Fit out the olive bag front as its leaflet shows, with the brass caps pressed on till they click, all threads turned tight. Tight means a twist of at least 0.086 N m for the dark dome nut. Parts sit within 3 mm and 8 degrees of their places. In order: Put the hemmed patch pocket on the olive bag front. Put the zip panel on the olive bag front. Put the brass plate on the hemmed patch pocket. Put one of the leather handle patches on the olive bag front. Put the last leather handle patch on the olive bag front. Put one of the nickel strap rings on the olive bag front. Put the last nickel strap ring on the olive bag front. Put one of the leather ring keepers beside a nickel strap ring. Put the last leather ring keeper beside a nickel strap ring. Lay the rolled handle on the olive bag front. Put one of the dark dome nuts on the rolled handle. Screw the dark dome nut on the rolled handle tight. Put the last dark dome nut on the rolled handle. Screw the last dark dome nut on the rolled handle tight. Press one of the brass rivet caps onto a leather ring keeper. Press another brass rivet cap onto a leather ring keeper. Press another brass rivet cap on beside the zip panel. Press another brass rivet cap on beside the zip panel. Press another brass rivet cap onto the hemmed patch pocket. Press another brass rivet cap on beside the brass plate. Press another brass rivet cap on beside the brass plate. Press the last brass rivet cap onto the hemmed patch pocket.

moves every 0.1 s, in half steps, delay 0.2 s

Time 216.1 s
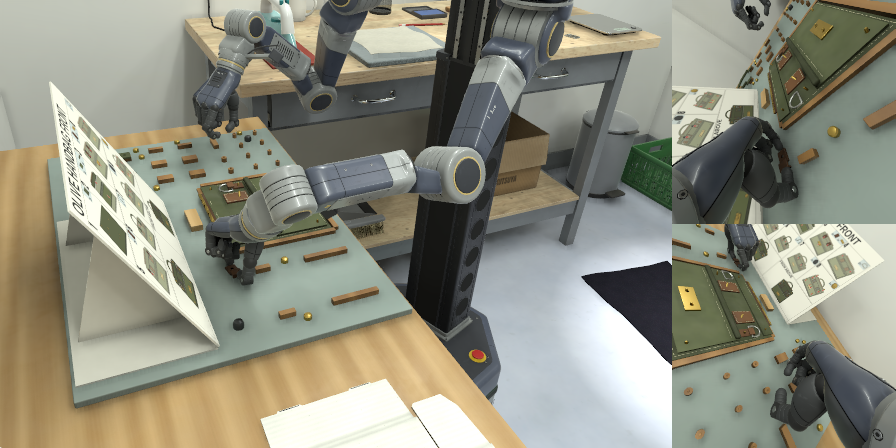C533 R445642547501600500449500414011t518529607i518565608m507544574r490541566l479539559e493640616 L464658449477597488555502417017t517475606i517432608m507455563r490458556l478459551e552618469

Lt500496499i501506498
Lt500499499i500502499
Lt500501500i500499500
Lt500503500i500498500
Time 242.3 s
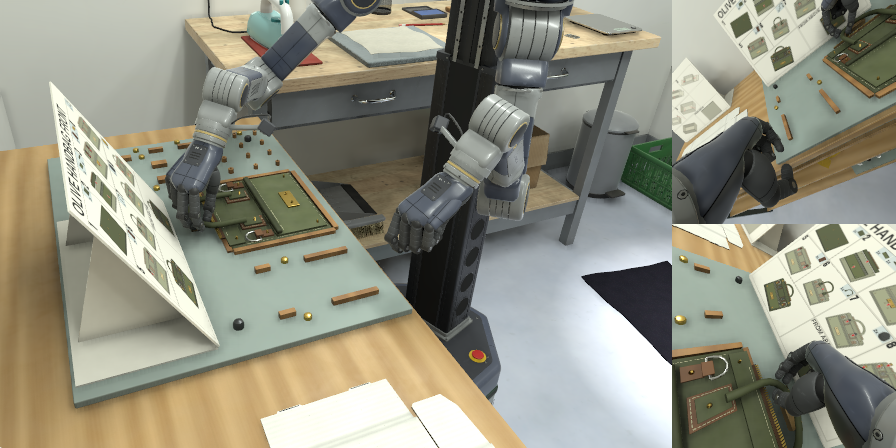C533 R446651478498600497458497409014t515532624i523561625m507561626r490540566l479539559e460623579 L538642447500600500587500549010t518471607i517435608m507457574r490460566l479461560e587646503

R501460502
R501456502
R501462502
R501474502
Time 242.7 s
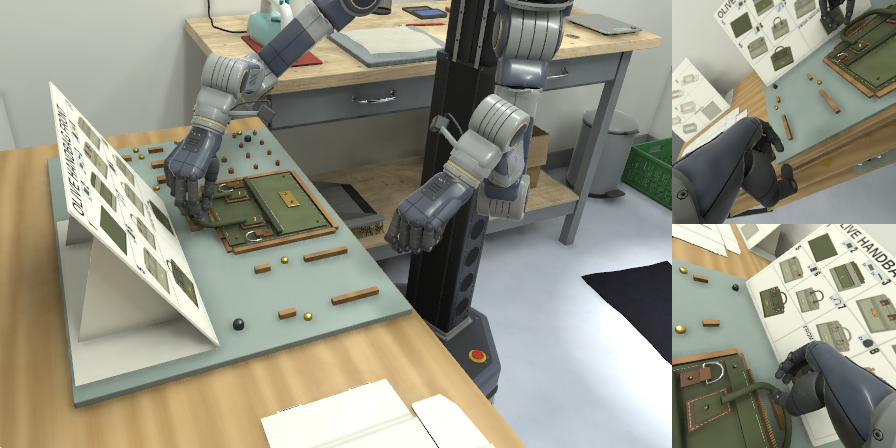C533 R446643478498600497458497409014t515532624i523561625m507561626r490540566l479539560e458620578 L538642447500600500587500549010t518471607i517435608m507457574r490460566l479461560e587646503

hold
hold
hold
Rt500499500i501503501m500500499
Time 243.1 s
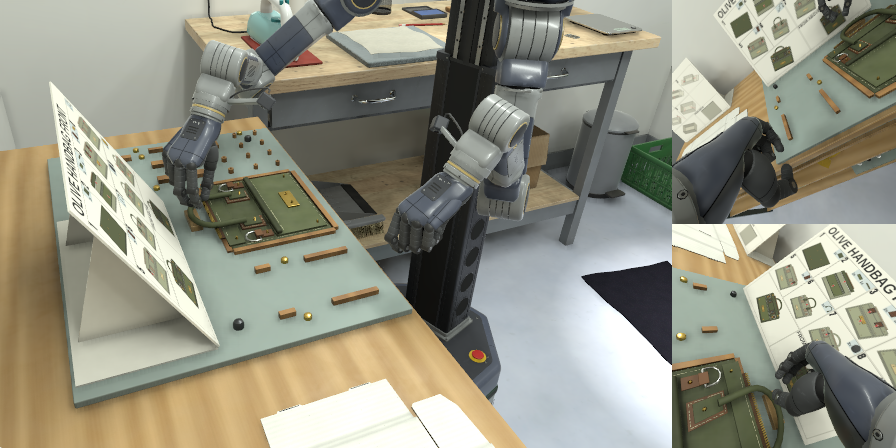C533 R446639478498600497458497409014t515532624i523561625m507561626r490540566l479539560e456618576 L538642447500600500587500549010t518471607i517435608m507457574r490460566l479461560e587646503

Rt500490502i500513503m499492493
Rt499474503i498529503m498482476
Rt500464500i495536499m499485461
Rt500465497i495531496m500492463
Ri494518495m501500474
Ri495508497m501500487
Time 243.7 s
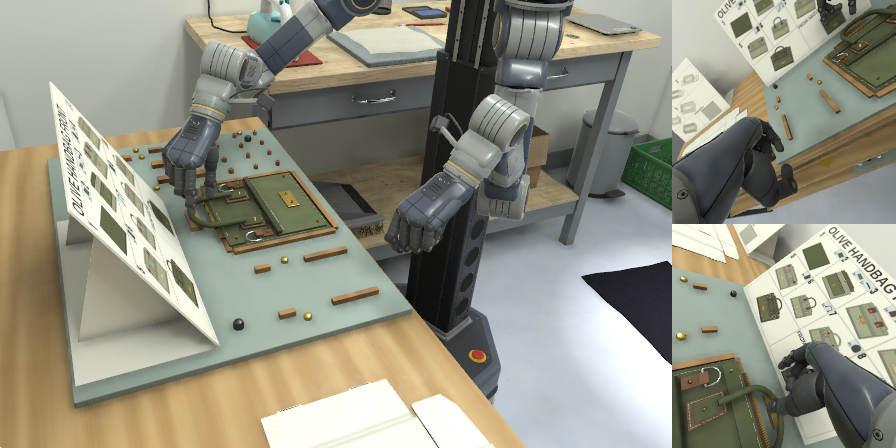C533 R446639478498600497458497409041t514510627i522588628m505544602r490540566l479539560e456618576 L538642447500600500587500549010t518471607i517435608m507457574r490460566l479461560e587646503

hold
Ri499503499
R502500510500498500500t500508502i500492501
R504502527500496500500t500512502i500488501
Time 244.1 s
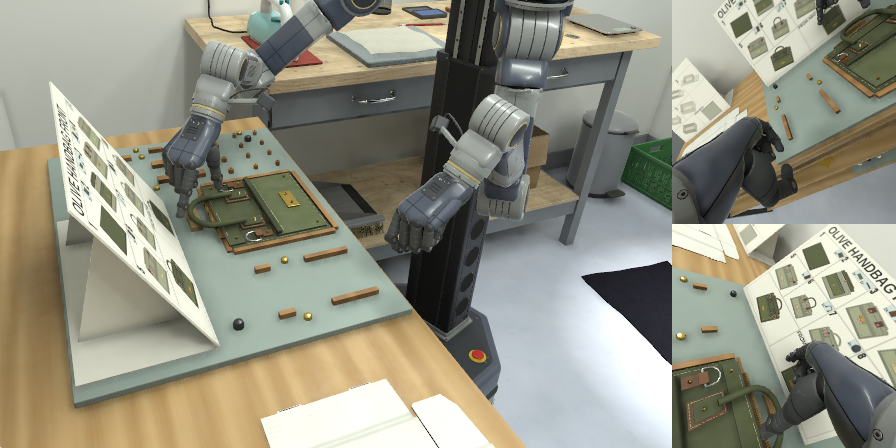C533 R446639478498600497458497409070t515488623i515603625m506544575r490540566l479539560e457618576 L538642447500600500587500549010t518471607i517435608m507457574r490460566l479461560e587646503

R504506556500492500500t500514501i500488500
R506510585500486500500t500511497i500490492e512526574
R509512604502482499500t500509493i500489485
R508512613502480499500t500510486i501489483
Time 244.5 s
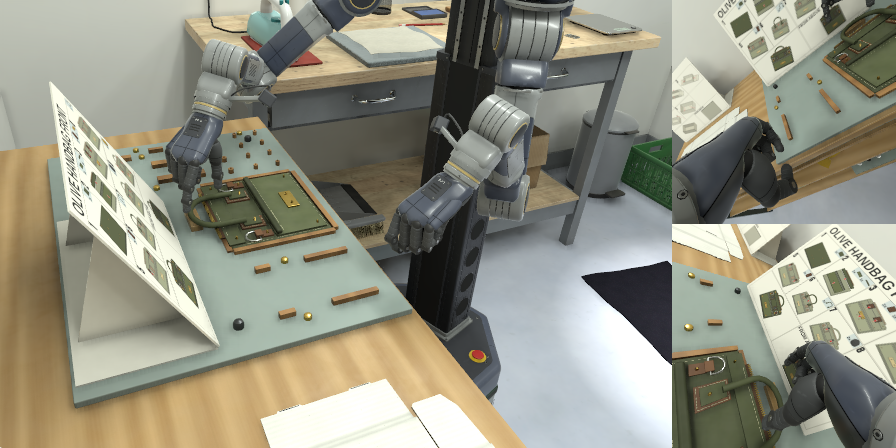C533 R446640482498600497460497408057t515497625i515593626m506543575r490540566l479539560e458621582 L538642447500600500587500549010t518471607i517435608m507457574r490460566l479461560e587646503

R508514617502478499500t501510485i501490489
R508516617502478499500t501512488i501490496
R510516617504478498500t501513494i501490499
R510514617504478498500i501495500e566520571
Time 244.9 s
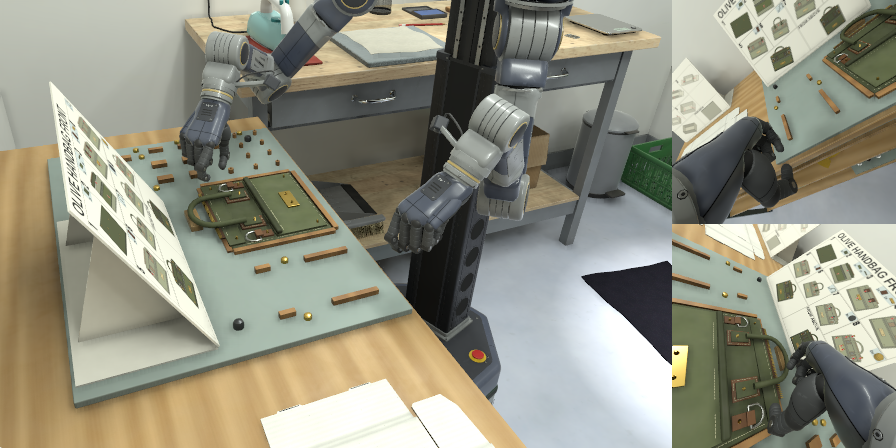C533 R447643509498600497475497403033t516512613i516577608m506543575r490540566l479539560e466629603 L538642447500600500587500549010t518471607i517435608m507457574r490460566l479461560e587646503

R508514617504480498500t500501499i500499499e569516563
R508516617504480498500t500503498i501495498m500500498r500500499l500500498e572514550
R508516617504478498500t500499500i500499500m500500499r500500501l501500500e569510543
R508516617504478498500t501503500i500499501e563506537
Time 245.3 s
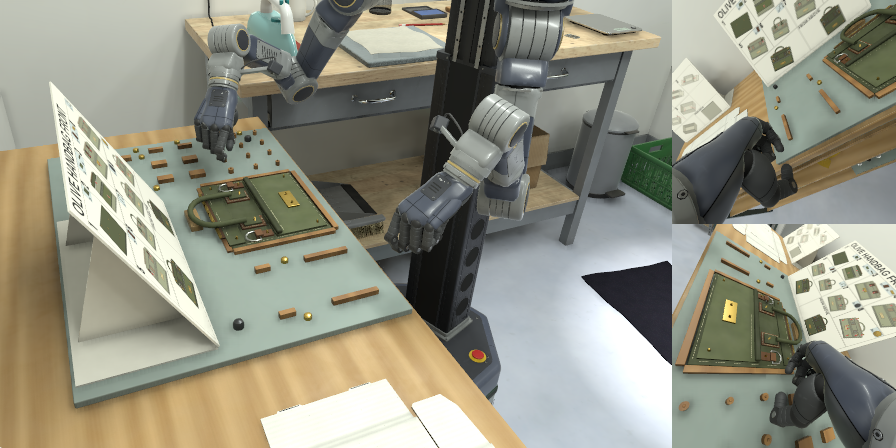C533 R449646531499600498489498401017t516524607i517569608m506543575r490540566l479539560e482635618 L538641447500600500587500549010t518471607i517435608m507457574r490460566l479461560e587646503

R509516615504478498500t500503500i500497500r499500500e555500534
R509514610504480498500t501509498i501491497m500500497r500500497l500500498e548506513
R506512594504484498500t500501500i500501500m500500501r499500500l499500500e538520478
R506510566501488497500r500500501e523522463
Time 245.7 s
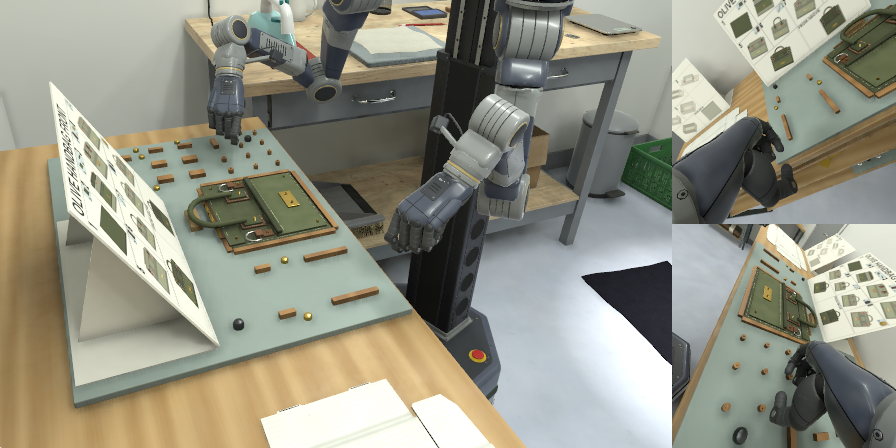C533 R450650560499600499506499400015t517525606i517567608m506543573r490540566l479539560e498637626 L538642447500600500587500549010t518471607i517435608m507457574r490460566l479461560e587646503

R504506538501492497500l500500501e509512476
R503502516t500498501
R503500505
hold
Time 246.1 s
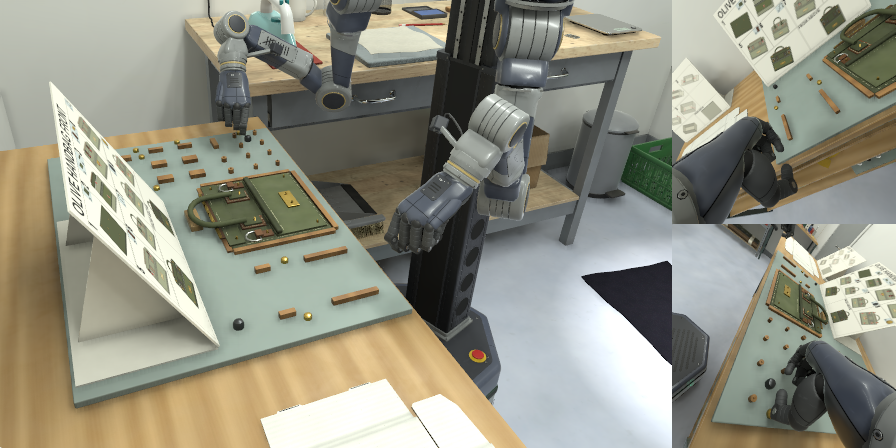C533 R451652575500600499516499401013t517527606i517567607m506543574r490540566l478539559e504641621 L538642447500600500587500549010t518471607i517435608m507457574r490460566l479461560e587646503

hold
R504506500e505506487
R508516498503500501500e514514469
R511522499e518516458
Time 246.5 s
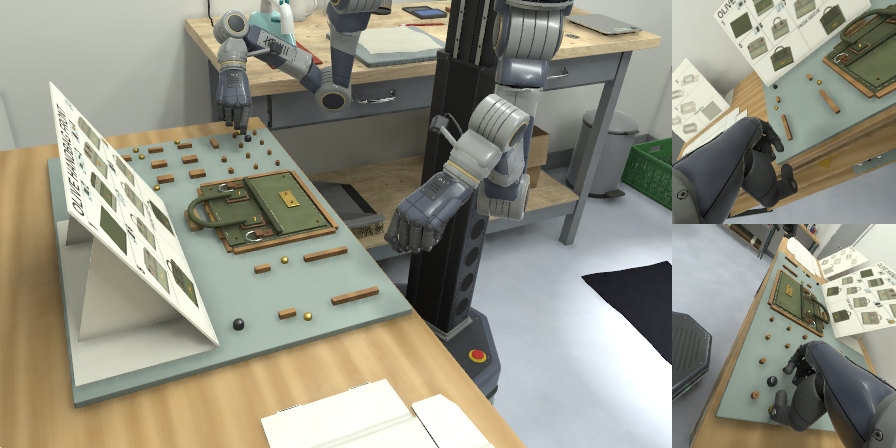C533 R452652575500600500516500401014t517526607i517568607m506543574r490540566l478539559e504641621 L538642447500600500587500549010t518471607i517435608m507457574r490460566l479461560e587646503

R511524499e520516458
R506520499e516510468
R503514501e509506481
hold
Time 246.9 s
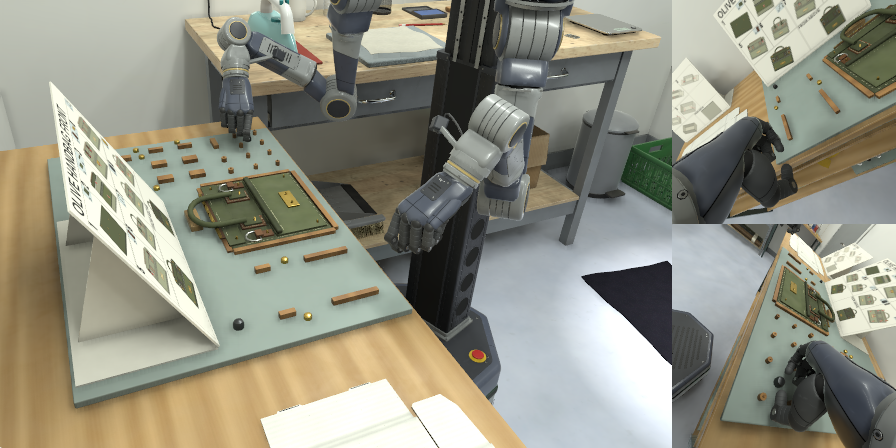C533 R453656575500600501516501401014t517526607i517568607m506543574r490540566l478539559e508644613 L538642447500600500587500549010t518471607i517435608m507457574r490460566l479461560e587646503

R503502501
hold
hold
Rt500504500i500496501
